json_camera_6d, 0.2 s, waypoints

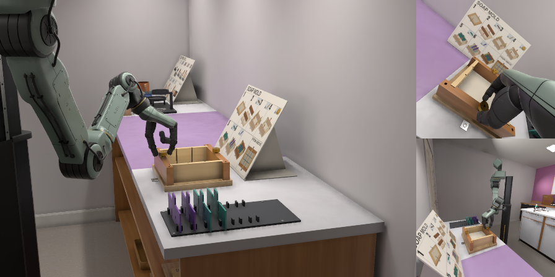R -152 41 1767, 1 97 24, 97 -7 24, 17, tips 18 31 149, 22 80 150, 9 54 84, -14 50 75. Base. Camera 559, -1 -97 -24
{"arm": {"position": [-0.152, 0.041, 1.767], "rotation": [-0.252, -0.227, 0.941, 0.968, -0.074, 0.242], "gripper": 0.017, "thumb": [0.018, 0.031, 0.149], "index": [0.022, 0.080, 0.150], "middle": [0.009, 0.054, 0.084], "ring": [-0.014, 0.050, 0.075]}, "base": [0.000, 0.000, 0.000]}

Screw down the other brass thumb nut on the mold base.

{"arm": {"position": [-0.152, 0.041, 1.766], "rotation": [-0.252, -0.227, 0.941, 0.968, -0.074, 0.241], "gripper": 0.010, "thumb": [0.002, 0.037, 0.149], "index": [0.036, 0.074, 0.150], "middle": [0.009, 0.054, 0.083], "ring": [-0.014, 0.050, 0.074]}, "base": [0.000, 0.000, 0.000]}
